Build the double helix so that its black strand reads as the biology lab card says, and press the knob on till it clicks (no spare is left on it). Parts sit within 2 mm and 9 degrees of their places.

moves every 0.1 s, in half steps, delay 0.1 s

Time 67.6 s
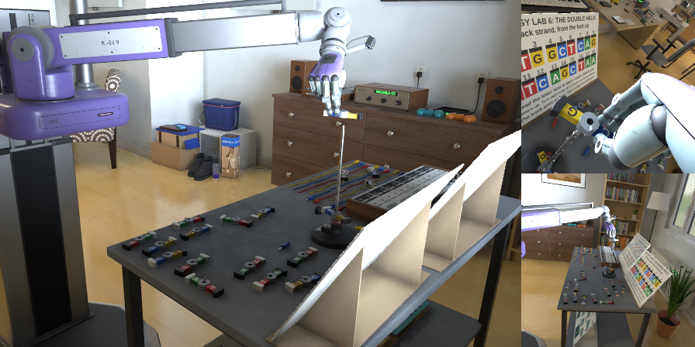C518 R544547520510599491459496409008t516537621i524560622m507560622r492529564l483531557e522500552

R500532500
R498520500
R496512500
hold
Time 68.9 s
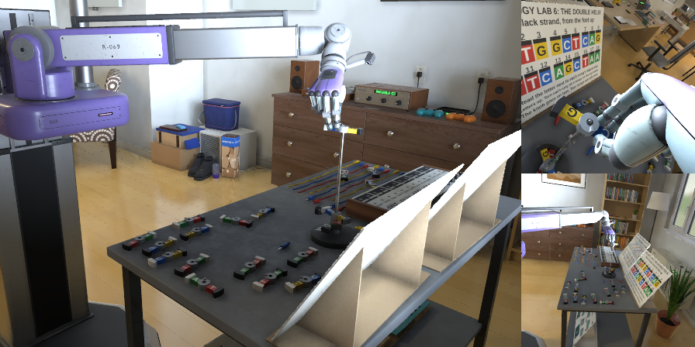C518 R545555520509599490460495409009t515536622i524560622m506560622r492529564l483531557e523508552

R496548500
R496578500
R496596500
R496610500
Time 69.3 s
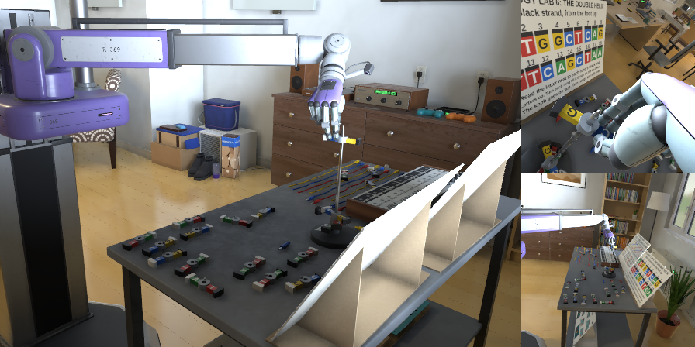C518 R545563519509599490460495409009t515536622i524560622m506560622r492529564l483531557e522515552

R496616500
R496618500
R496616500
R496602500
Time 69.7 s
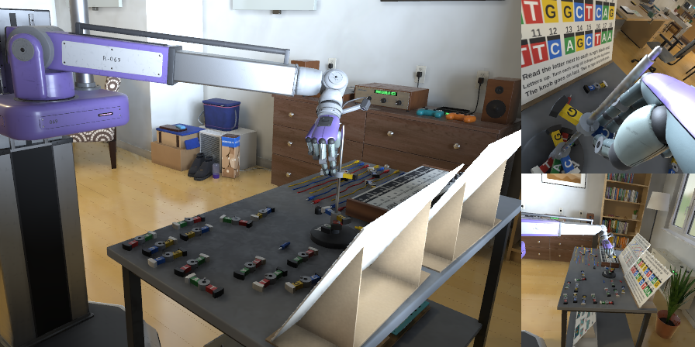C518 R545586519509599490460495409009t515536622i524560622m506560622r492529564l483531557e523535552

R496586502
R496560502
R496540500
R496522500
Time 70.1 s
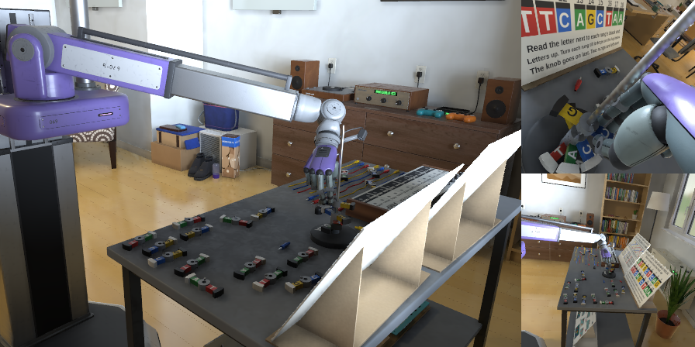C518 R545604519509599490460495409008t516536622i524560622m506559622r492529564l483531557e523550552

R496510500
hold
hold
Rt500510496i499494498m500495498r500500499
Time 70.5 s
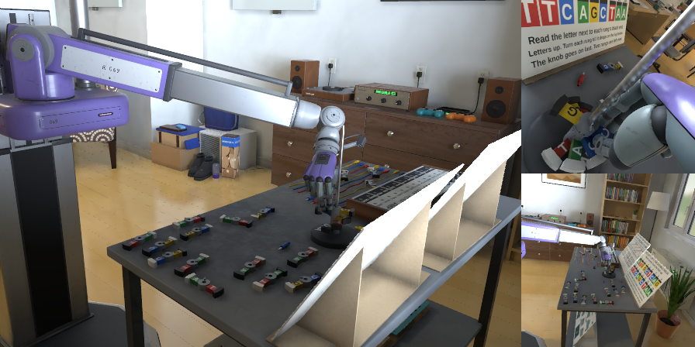C518 R545607519510599490460495409008t516536622i524560622m506559622r492529564l483531557e523553552

Rt500503499i500498500m500498500
R496496500t500499500i500501500m500501500r499500500l499500500
Rr499500500l499500500
Rt500499500i500501500r500500499l501500500
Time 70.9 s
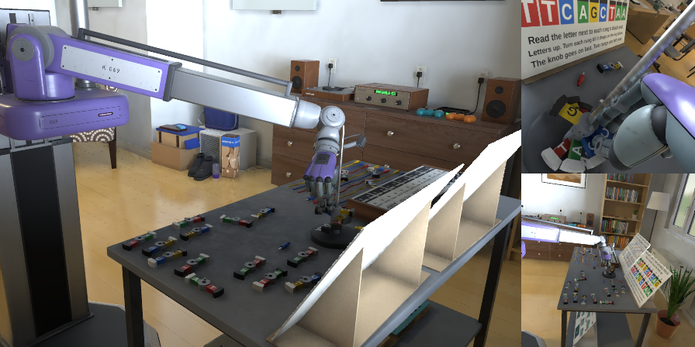C518 R545607519509599490460495409011t516535622i524561623m507561623r492529564l482531556e523553552

R496494500t500499500i500501500m500501500r501500500l501500500
R496486500t500497500i500505500m500503500
R494480502t500492500i500509500m499508500r500500503l500500502
R488470504t499492500i500507500m500508500l500500508
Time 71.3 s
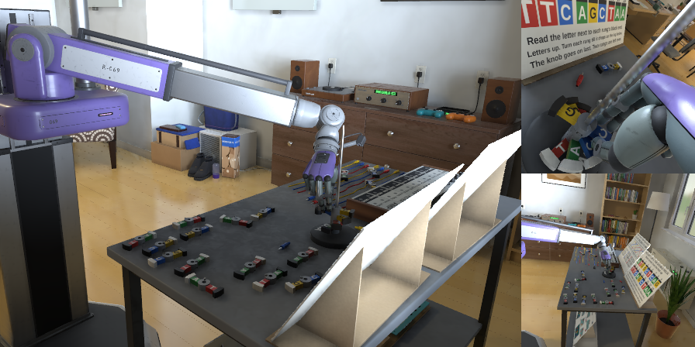C518 R544606520509599490460495409017t516532622i524564623m507563622r493529565l483531556e523553552

R478466508500496498500t499495500m500504500r499501509l500499508
R462470518502480500500m500501500l500501506
R444480528502460500500l500501503
R430494538502442500500r500501503l500501502
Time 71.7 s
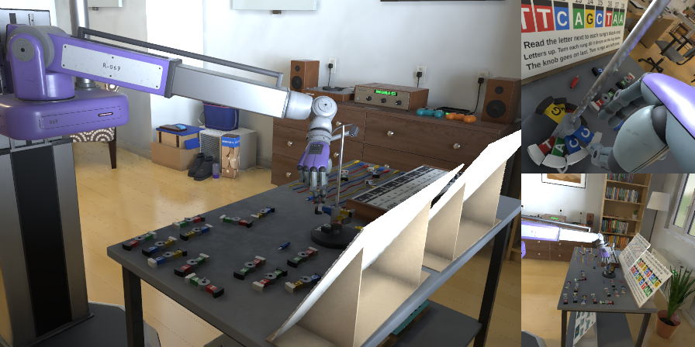C518 R539601522510599492467496406029t515525622i524570623m506569623r492529573l482531564e517548554

R422506542502434500500r500501503l500501502
R422516546502432500500r500502503l500501505
R424524548502430500500l500501505
R426532550502430502500
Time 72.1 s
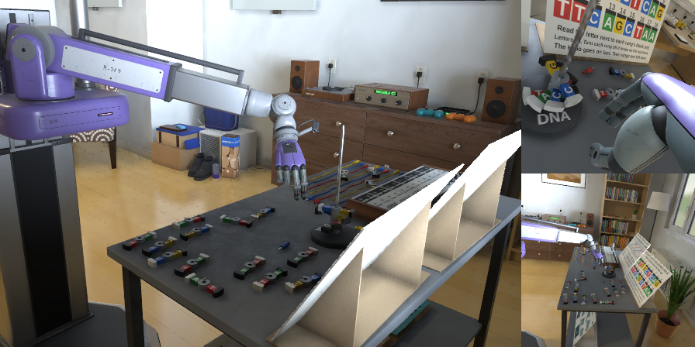C518 R525602531512599498511497401029t515525622i524570623m506569623r492531577l482532568e491548559

R428536550502430502500
R428540550504430502500
R432542548504432502500
R440538540502438502500
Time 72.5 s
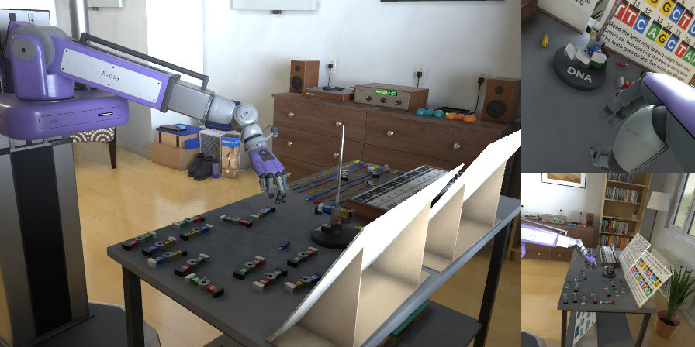C518 R511610541510599505556498417029t515525622i524570623m506569623r492532578l482532570e466552560

R450534534502446502500
R464524524502460500500
R476518516502472500500
hold
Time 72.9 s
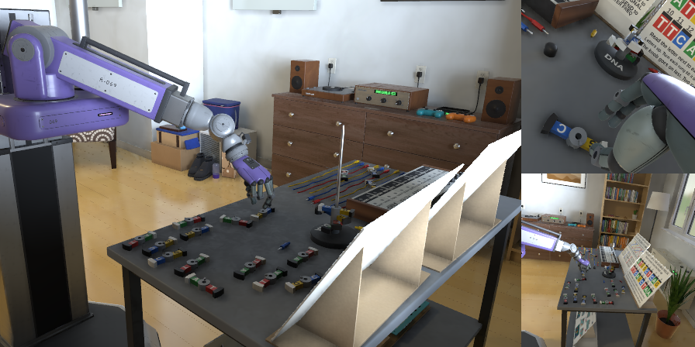C518 R502616547507599507580499440029t515525622i524570623m506569623r492532578l482532570e451557558

R494504502502494502500
hold
hold
hold
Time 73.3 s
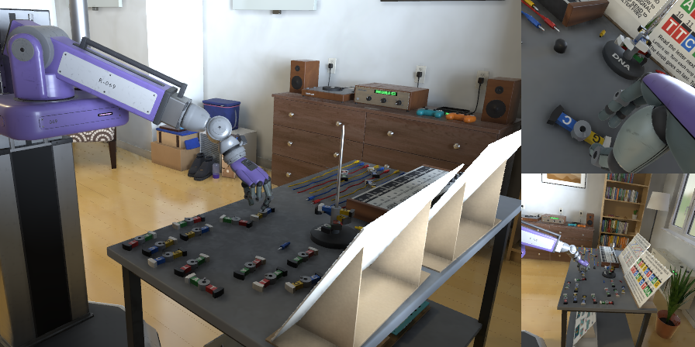C518 R501617548506599508583500444029t515525622i524570623m506569623r492532578l482532570e450558557

hold
hold
R500500498
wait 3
R498520500t500502500i500499500m500499500
